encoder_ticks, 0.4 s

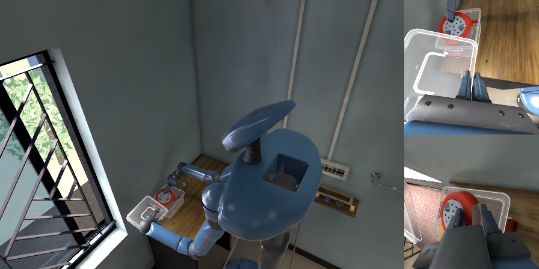R joints 0 36 50 33 -64 -27, 727 -109 121, 39 49 -78, 39 -86 -34, 43. L joints 9 14 89 42 -89 80, 579 147 150, 29 -63 -72, -94 -4 -34, 10. Torso joints 719. Base. Camera -312 838 1571, 48 -66 -58, -83 -55 -6
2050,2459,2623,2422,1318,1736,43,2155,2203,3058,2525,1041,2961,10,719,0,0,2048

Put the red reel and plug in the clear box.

2037,2398,2642,2383,1417,1842,34,2155,2202,3059,2525,1042,2961,0,719,0,0,2048
